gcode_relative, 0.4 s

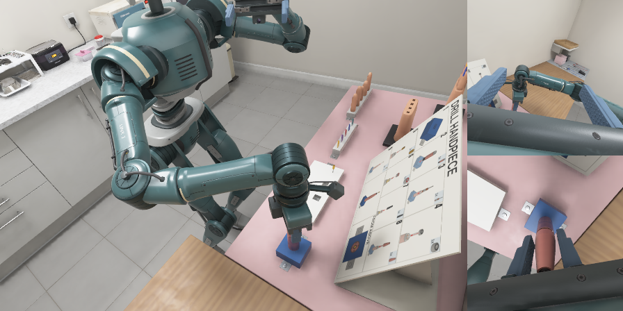R 534 -321 904, 0 0 -100, 59 -81 0, 35. L 372 -69 1273, 34 -94 -7, -94 -35 6, 110. Base. Camera 661 -654 1471, -44 60 -67, 87 46 -16

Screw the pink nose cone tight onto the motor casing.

T1 G91 G1 X1.0 Y-0.3 Z1.2 A-0.1 B0.0 C46.2 S34.6
